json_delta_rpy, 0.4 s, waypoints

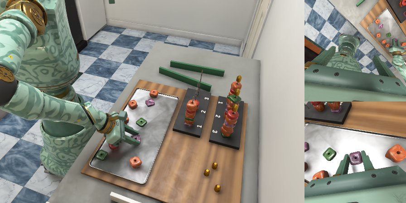R 369 -460 854, 70 -1 -71, -3 -100 -2, 35. L 342 -67 1237, 0 0 -100, 0 -100 0, 110. Base. Camera 340 -984 1539, 12 71 -69, 98 -17 0

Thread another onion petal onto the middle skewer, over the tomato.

{"right": {"position": {"x": 31.4, "y": 13.4, "z": 51.0}, "rotation": {"roll": -0.1, "pitch": -0.5, "yaw": -3.8}, "grip": 0.30}, "left": {"position": {"x": 0.0, "y": 0.2, "z": 0.0}}, "base": {"forward": 0.1, "left": 0.1, "turn_left": 0.0}}
